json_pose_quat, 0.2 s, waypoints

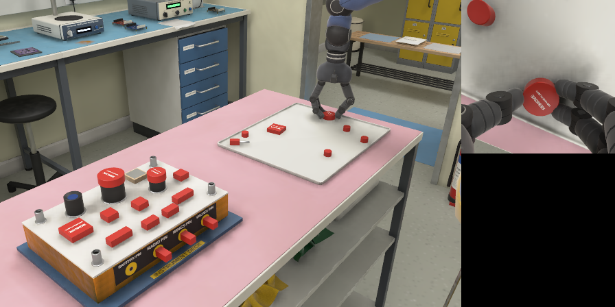R 715 -734 26, 0 0 -100, 93 36 0, 32, tips 0 -27 176, 15 28 178, -15 27 178. Base. Camera 108 608 616, 54 -70 -46, -79 -61 0
{"arm": {"position": [0.715, -0.734, 0.026], "rotation": [0.002, -0.567, -0.824, 0.001], "gripper": 0.032, "thumb": [0.000, -0.027, 0.176], "index": [0.015, 0.028, 0.178], "middle": [-0.015, 0.027, 0.178]}, "base": [0.000, 0.000, 0.000]}

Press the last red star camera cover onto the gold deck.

{"arm": {"position": [0.714, -0.735, 0.026], "rotation": [0.006, -0.564, -0.826, 0.001], "gripper": 0.017, "thumb": [0.000, -0.005, 0.167], "index": [0.015, 0.008, 0.172], "middle": [-0.015, 0.007, 0.172]}}
